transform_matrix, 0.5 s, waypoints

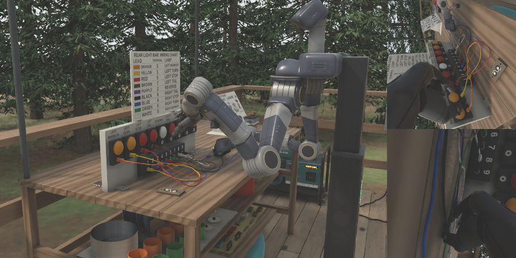R 547 -262 13, 53 -58 -62, 74 68 -1, 8, tips 15 30 124, 15 64 125, 6 44 74, -10 40 65, -21 39 59. L 402 441 286, 71 0 -71, 1 100 0, 13, tips 15 -27 124, 15 -67 126, 6 -44 74, -10 -41 66, -21 -39 59. Base. Camera -224 1534 556, 45 -87 -20, -89 -46 0
right matrix: -0.422 0.736 0.529 0.547 0.451 0.676 -0.582 -0.262 -0.786 -0.007 -0.618 0.013; gripper: 0.008; thumb: 0.015 0.030 0.124; index: 0.015 0.064 0.125; middle: 0.006 0.044 0.074; ring: -0.010 0.040 0.065; little: -0.021 0.039 0.059
left matrix: -0.708 0.005 0.707 0.402 0.004 1.000 -0.003 0.441 -0.707 0.001 -0.708 0.286; gripper: 0.013; thumb: 0.015 -0.027 0.124; index: 0.015 -0.067 0.126; middle: 0.006 -0.044 0.074; ring: -0.010 -0.041 0.066; little: -0.021 -0.039 0.059
base: 0.000 0.000 0.000

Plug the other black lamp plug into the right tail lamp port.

right matrix: -0.425 0.731 0.534 0.547 0.447 0.683 -0.578 -0.262 -0.787 -0.007 -0.616 0.010; gripper: 0.000; thumb: 0.016 0.043 0.121; index: 0.017 0.051 0.122; middle: 0.006 0.044 0.070; ring: -0.010 0.041 0.063; little: -0.021 0.039 0.057
left matrix: -0.707 0.005 0.707 0.401 0.005 1.000 -0.002 0.441 -0.707 0.002 -0.707 0.286; ring: -0.010 -0.041 0.065; little: -0.021 -0.038 0.059
